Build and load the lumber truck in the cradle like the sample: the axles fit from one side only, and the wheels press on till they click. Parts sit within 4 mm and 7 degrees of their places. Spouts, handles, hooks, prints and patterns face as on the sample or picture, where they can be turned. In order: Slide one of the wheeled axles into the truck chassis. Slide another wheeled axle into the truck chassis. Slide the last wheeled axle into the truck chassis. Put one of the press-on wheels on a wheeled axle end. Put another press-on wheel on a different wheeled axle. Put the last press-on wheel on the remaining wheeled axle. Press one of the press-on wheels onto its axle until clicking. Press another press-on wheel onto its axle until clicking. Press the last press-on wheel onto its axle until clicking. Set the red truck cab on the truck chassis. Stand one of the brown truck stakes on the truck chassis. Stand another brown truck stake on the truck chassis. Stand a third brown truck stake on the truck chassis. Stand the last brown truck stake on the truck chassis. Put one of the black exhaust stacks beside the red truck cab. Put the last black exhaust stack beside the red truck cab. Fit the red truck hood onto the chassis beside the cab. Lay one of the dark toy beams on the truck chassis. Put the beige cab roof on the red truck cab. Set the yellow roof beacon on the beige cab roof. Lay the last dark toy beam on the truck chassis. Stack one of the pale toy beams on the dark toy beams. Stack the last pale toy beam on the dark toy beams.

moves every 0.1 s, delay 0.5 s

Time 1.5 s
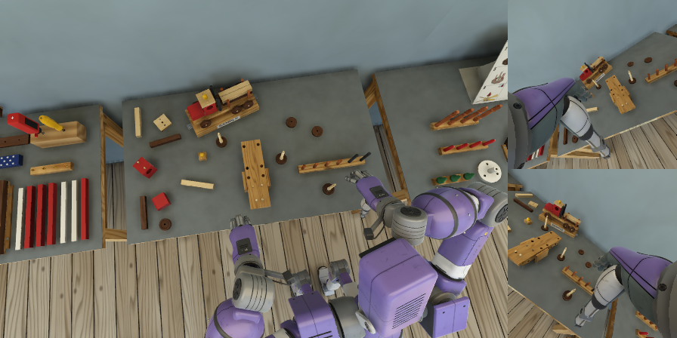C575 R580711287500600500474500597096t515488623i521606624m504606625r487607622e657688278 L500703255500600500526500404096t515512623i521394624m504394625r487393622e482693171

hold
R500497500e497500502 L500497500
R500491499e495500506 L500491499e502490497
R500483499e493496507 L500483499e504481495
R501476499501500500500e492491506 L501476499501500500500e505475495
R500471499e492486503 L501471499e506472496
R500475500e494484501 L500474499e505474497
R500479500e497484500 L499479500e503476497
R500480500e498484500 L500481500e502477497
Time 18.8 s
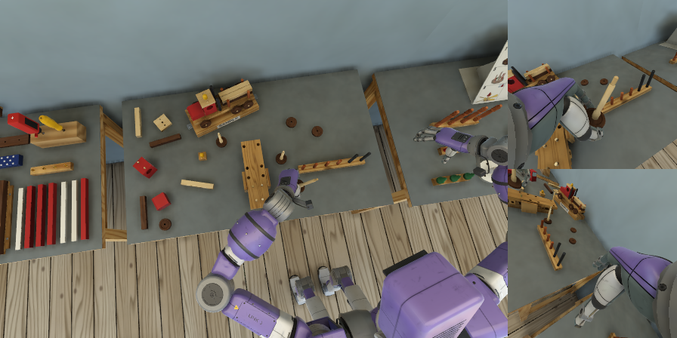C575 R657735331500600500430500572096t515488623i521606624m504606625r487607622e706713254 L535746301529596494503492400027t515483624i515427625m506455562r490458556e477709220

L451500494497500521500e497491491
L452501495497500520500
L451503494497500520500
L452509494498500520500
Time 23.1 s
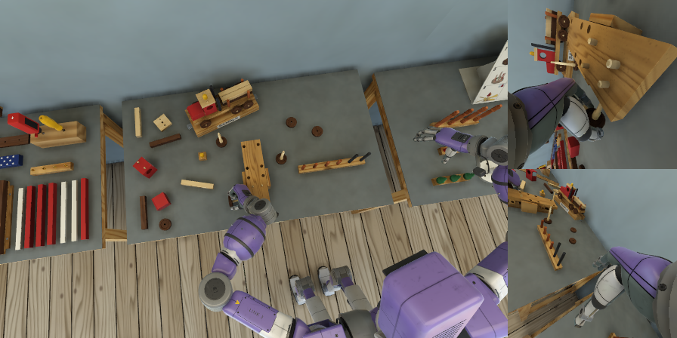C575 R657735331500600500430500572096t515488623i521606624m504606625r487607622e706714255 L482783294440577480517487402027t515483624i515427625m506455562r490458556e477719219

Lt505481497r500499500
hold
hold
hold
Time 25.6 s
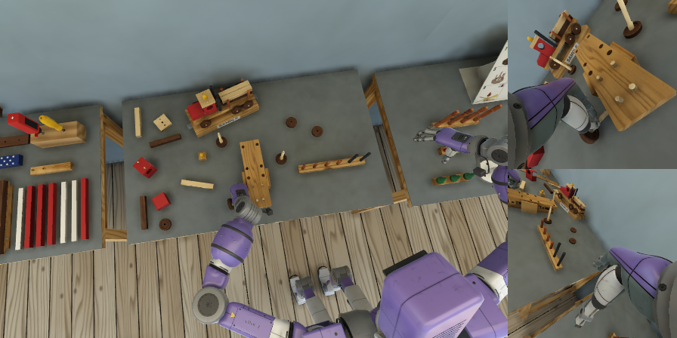C575 R657735331500600500430500572096t515488623i521606624m504606625r487607622e706714255 L488782295480597484518488402000t515464625i517447626m506456574r490460566e473718210

Lt501501500i500498500m500500499r500500499
Lt500516501i498480502m500500502r500500502
Lt501529501i498466501m500500504r500500504
Lt500530500i498468500
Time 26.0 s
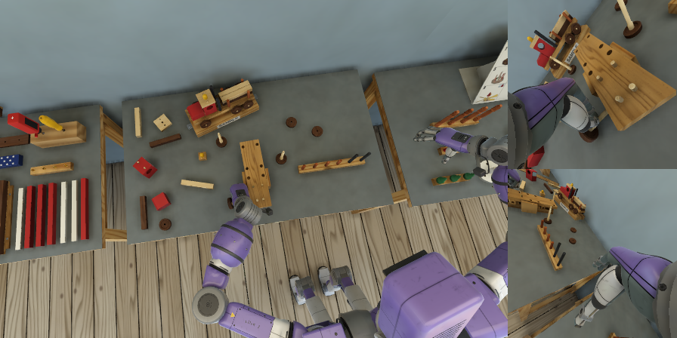C575 R657735331500600500430500572096t515488623i521606624m504606625r487607622e706713255 L488782295480597484518488402000t514460624i517451625m506456572r490460563e473718210

Lt500519500
Lt500508500i500493499
Lt500502500
hold
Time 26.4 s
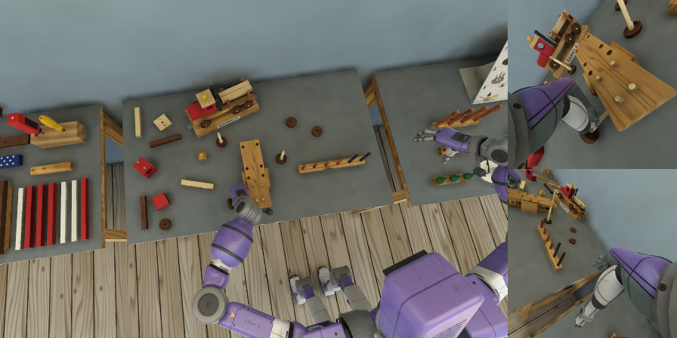C575 R657735331500600500430500572096t515488623i521606624m504606625r487607622e706714255 L488783295480597484518488402016t515475625i515433627m506456573r490460565e473718210

hold
hold
hold
hold
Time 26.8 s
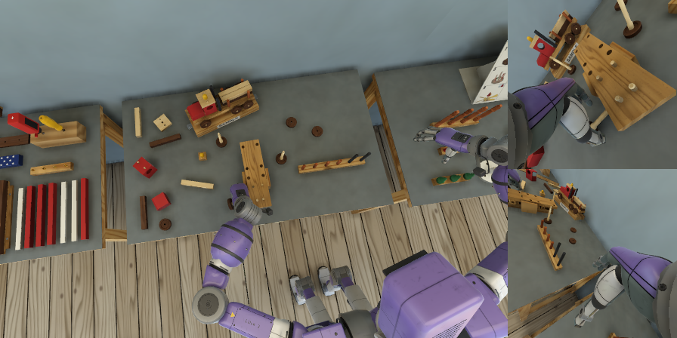C575 R657735331500600500430500572096t515488623i521606624m504606625r487607622e706714255 L488783295480597484518488402043t515493624i515414625m506456574r490460566e473718210

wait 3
L499501500500500499500
L497501499500499498500
L495501498501499497500
L494502498501499496500
L493503498501499495500
L493503497501498495500
L492503497501498495500
L492503497501498494500
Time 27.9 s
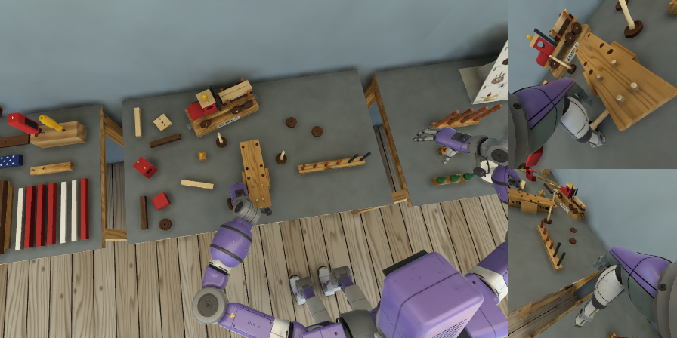C575 R657735332500600500430500572096t515488623i521606624m504606625r487607622e706714255 L487783294483597485518488402043t515493624i515414625m506456574r490460566e473718209

L491503497501498494500
L491503497501498495500
L492503497501498495500
L494503498501499496500
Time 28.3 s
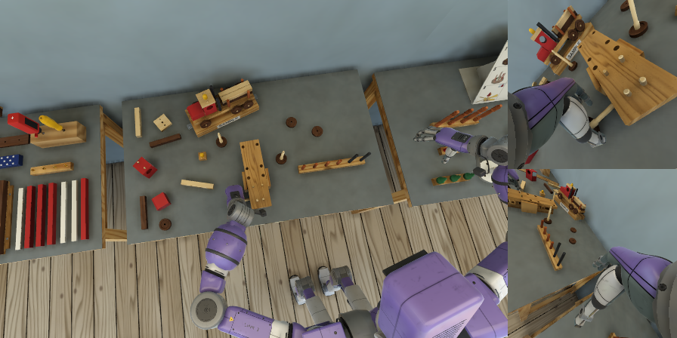C575 R657735331500600500430500572096t515488623i521606624m504606625r487607622e706714255 L484784293491599486520488403043t515493624i515414625m506456574r490460566e472718206

L495502498501499496500
L496502498
L497501499
L499501500500500499500
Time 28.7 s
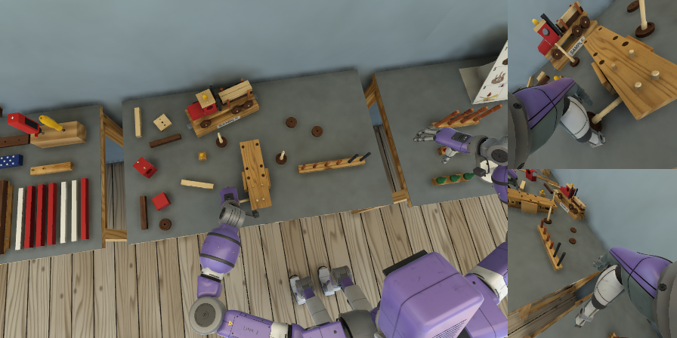C575 R657735331500600500430500572096t515488623i521606624m504606625r487607622e706714255 L481785292498599487521488403043t515493624i515414625m506456574r490460566e472718203

hold
hold
hold
hold
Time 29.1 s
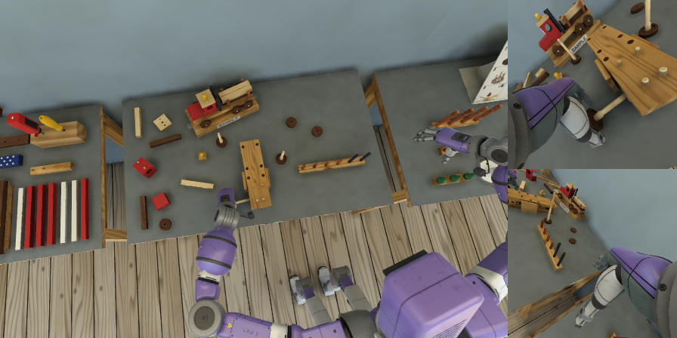C575 R657735331500600500430500572096t515488623i521606624m504606625r487607622e706714255 L480786292502599488522488403043t515493624i515414625m506456574r490460566e471718202

L500500499500499500500t500496500i500505500
L500500498500498500500t500495500
Li500505500
L500500499500499500500t500496500i500505500
Lt500497500i500505500
Lt500497500i500505500
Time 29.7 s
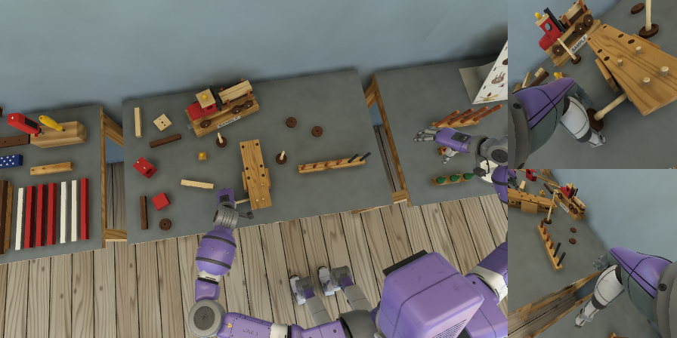C575 R657735331500600500430500572096t515488623i521606624m504606625r487607622e706714255 L480786291503599488522488403042t515493624i515415625m506456574r490460566e471718201

Lt500496500i500505500
Lt500496500i500505500
Lt501500500i500501500
Lt501494499i501507499m500500499r500500499
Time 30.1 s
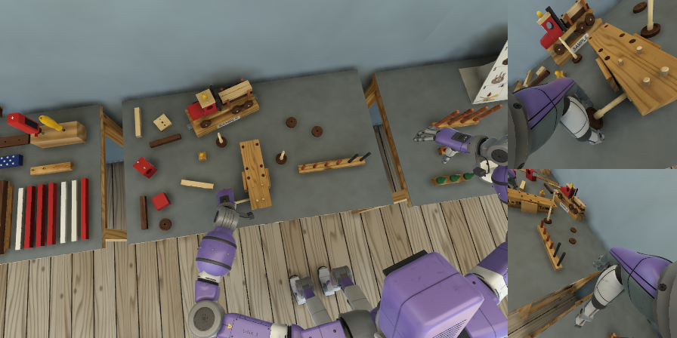C575 R657735331500600500430500572096t515488623i521606624m504606625r487607622e706714255 L480786291503599488524488404033t515487624i515422625m506456574r490460566e471718201

L500499501500501500500t501487498i502513497m500500497r500500497
L501497502500503500500t501482497i502517496
L501496503501504501500m500500497r500500497
L500497503501504500500t501482497i502517497m500500497r500500497
L500498502m500500497
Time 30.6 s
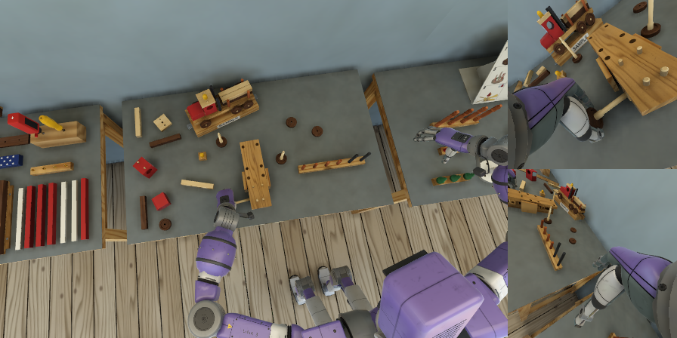C575 R657735331500600500430500572096t515488623i521606624m504606625r487607622e706714255 L480786291503599488524488404030t515486625i515425626m506456574r490460566e471718201

Lm500500497r500500497
hold
Lm500500497r500499497
hold
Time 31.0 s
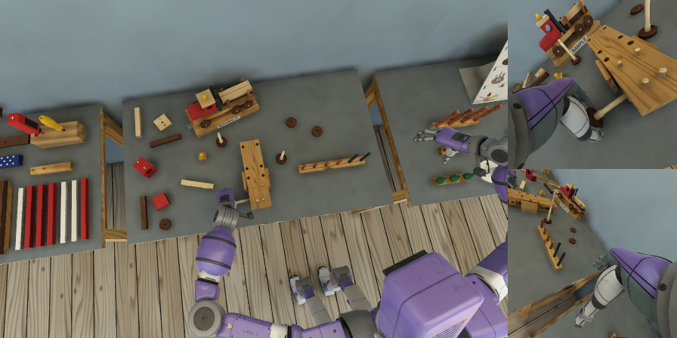C575 R657735331500600500430500572096t515488623i521606624m504606625r487607622e706714255 L480785292502599489519488403028t515484624i516427625m506456570r490460562e471718201

Lm500500497r500499498
hold
hold
L501500500m500499498r500499499
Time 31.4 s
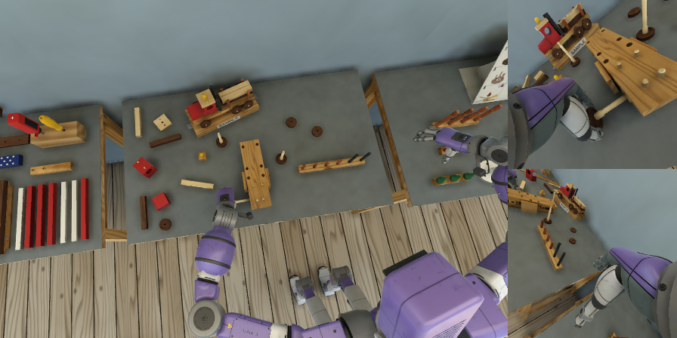C575 R657735331500600500430500572096t515488623i521606624m504606625r487607622e706714255 L480785292503599489519488402027t515484624i516427626m506456567r490459559e471718201

L503500501499500501500
L505499501
L506499501
L505499501
L505499501
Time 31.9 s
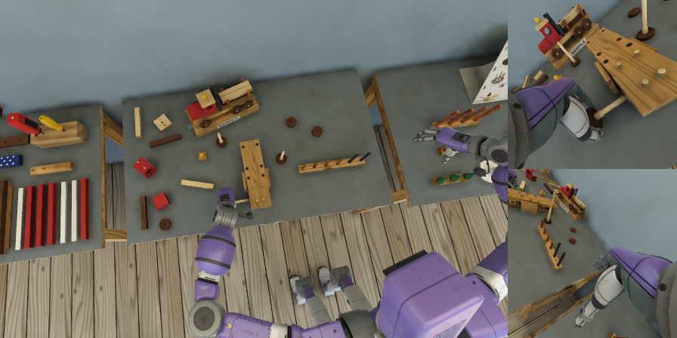C575 R657735331500600500430500572096t515488623i521606624m504606625r487607622e706714255 L480785292503599489519488402027t515484624i516427626m506456564r490458557e471718201

L505498501
L506497501
L506497501
L505497501
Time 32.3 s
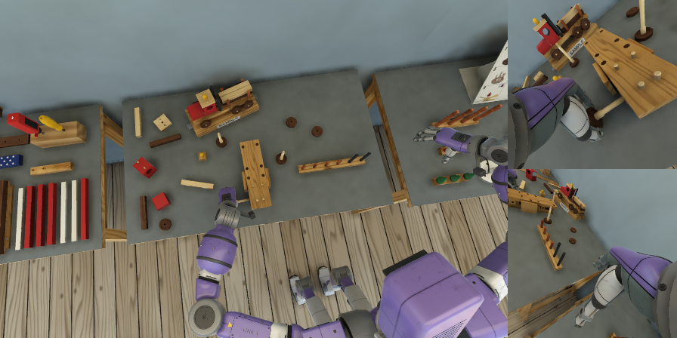C575 R657735332500600500430500572096t515488623i521606624m504606625r487607622e706714255 L482785293502599488519488403028t515484624i516426626m506455562r490457556e471718202

L505498501
L505498501
L506499501
L506499501
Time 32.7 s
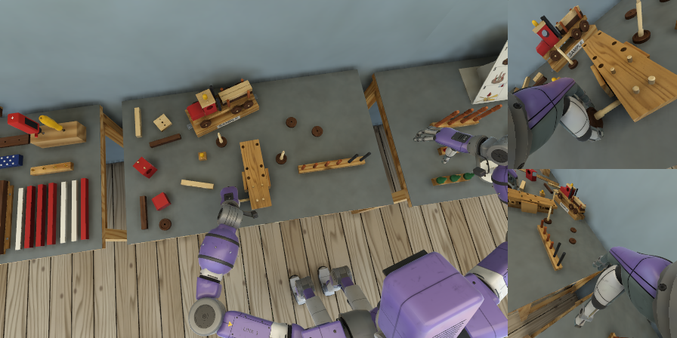C575 R657735332500600500430500572096t515488623i521606624m504606625r487607622e706714255 L484784293502599488519488403028t515484624i516426626m506455562r490457556e472718203

L506499501
L505499501
L505499501
L505500500
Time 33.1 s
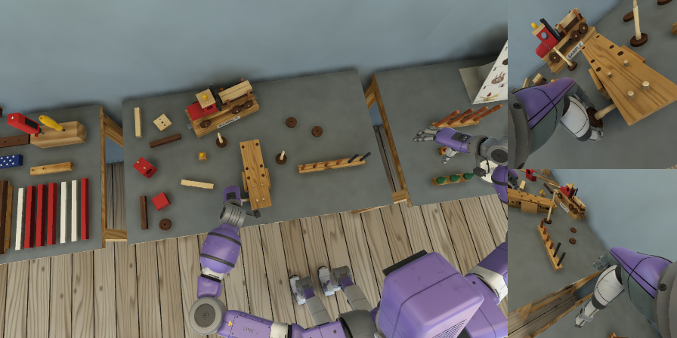C575 R657735331500600500430500572096t515488623i521606624m504606625r487607622e706714255 L486783293502599488519488403028t515484624i516426626m506455562r490457556e472718204

L505500500
L506500501
L505499501t502483497
hold
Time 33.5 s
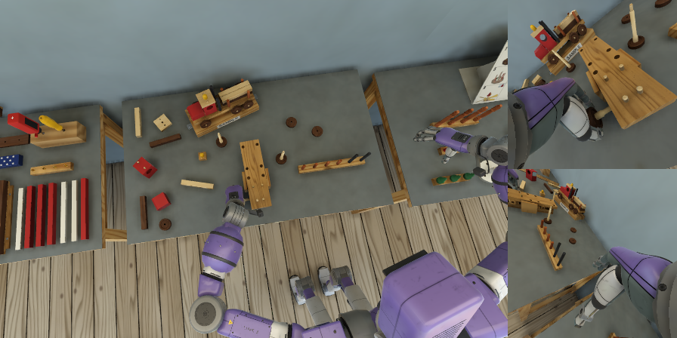C575 R657735332500600500430500572096t515488623i521606624m504606625r487607622e706714255 L489783294502599488519488403028t515483624i516426626m506455562r490457556e472718205

hold
hold
Lt501491499i500509498
Lt499500500i500501500
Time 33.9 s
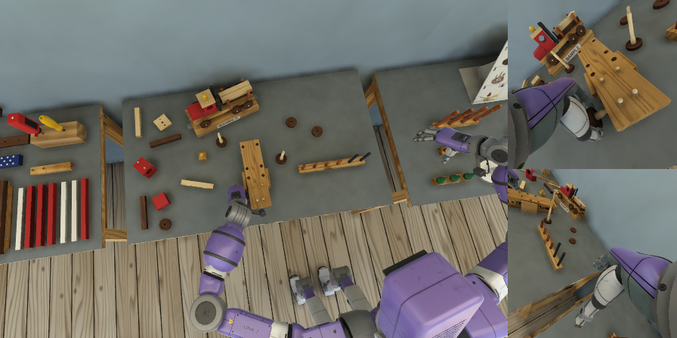C575 R657735331500600500430500572096t515488623i521606624m504606625r487607622e706714255 L491783294502599488519488403028t515483624i516426626m506455562r490457556e472719205

L500499500t500501500i500499500
L499497500t500502500i501499500
L497489501t500502500i500498500
L496481502t500502500i500497500e499490500
L495470503500499500500t500507500i500491500m500501504r500501504
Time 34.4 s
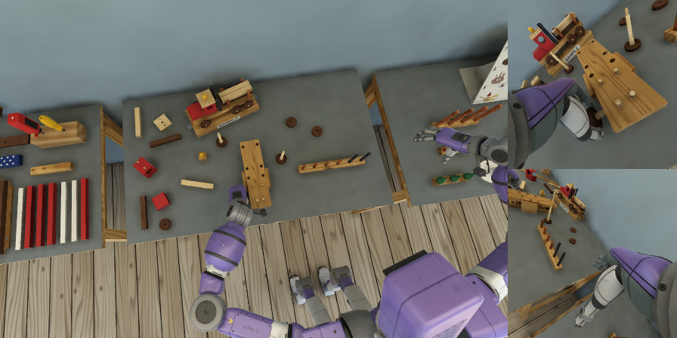C575 R657735331500600500430500572096t515488623i521606624m504606625r487607622e706714255 L491783294502599488519488403030t515485624i515425626m506455562r490457556e472719205

L495461504501498499500i500491500m500502507r500501505
L502453507503494498500t500504500m500501508r500501505
L509449510506489496500m500500506r500501505
L516450513508485495500i499499500m500500505r500501505
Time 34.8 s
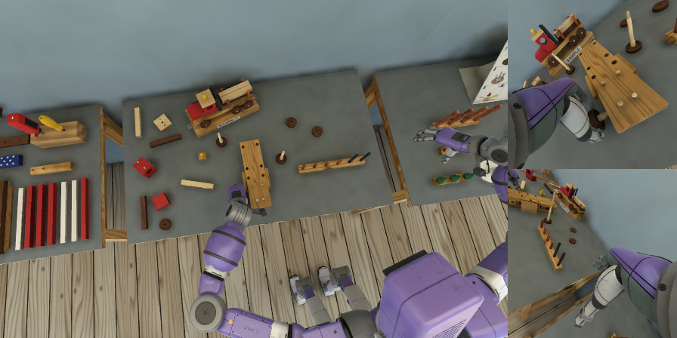C575 R657735331500600500430500572096t515488623i521606624m504606625r487607622e706713255 L490778295502599488519488403033t515487624i516423626m506455562r490457556e472717205

L519455514509482494500
L522471516511480493500e504492514
L525484518512478493500
L525496518512478493500
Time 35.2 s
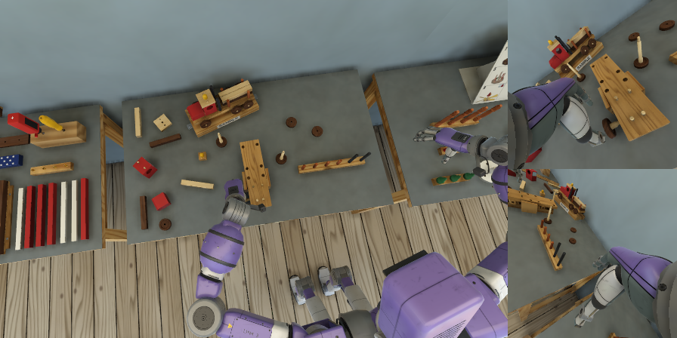C575 R657735331500600500430500572096t515488623i521606624m504606625r487607622e706713254 L491760298506600493527492404042t515492624i516414626m506457571r490459562e472712206

L525499518513478492500
L525502518513477492500
L525501518512477492500
L526501518512477492500
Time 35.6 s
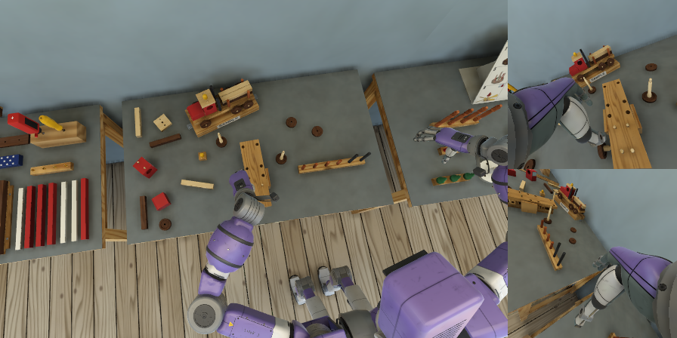C575 R657735331500600500430500572096t515488623i521606624m504606625r487607622e706714255 L501746306515598514556503417042t515492624i515414626m506457574r490460566e473709211

L527502518513477492500
L526504518513477493500e523509534
L526507518512478493500
L524521517511479493500
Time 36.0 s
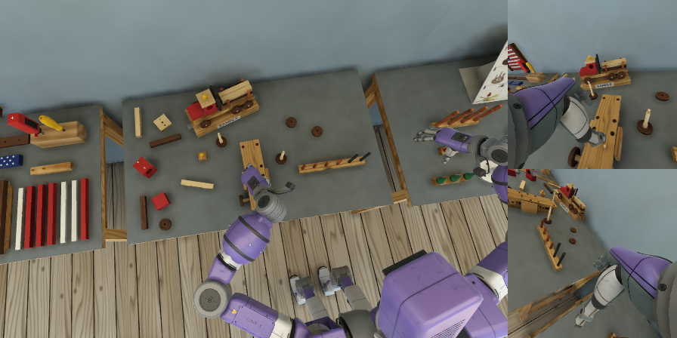C575 R657735331500600500430500572096t515488623i521606624m504606625r487607622e706714255 L512746315517592536580509441042t515492624i515414626m506457574r490460566e477712221

L523538516510480493500
L518549513509484495500e528531519
L514553509507489496500e523530512
L511553507505491497500e521529507
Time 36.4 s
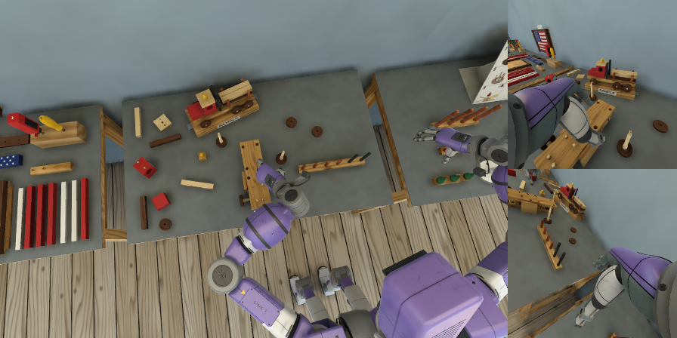C575 R657735331500600500430500572096t515488623i521606624m504606625r487607622e706714255 L521747322512583555594508467042t515492624i515414626m506457574r490460566e486717235

L509550506504492497500
L507537505504494498500
L505528503502496499500e514524498
L503513502
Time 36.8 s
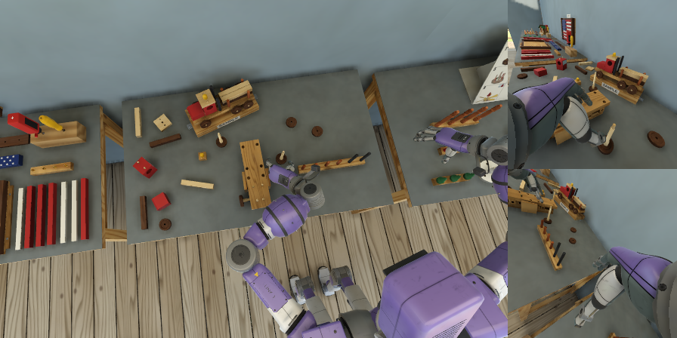C575 R657735332500600500430500572096t515488623i521606624m504606625r487607622e706713255 L529765328504574567600503491042t515492624i515414626m506457574r490460566e498729243

L501506500
L500500500501500500500
hold
hold
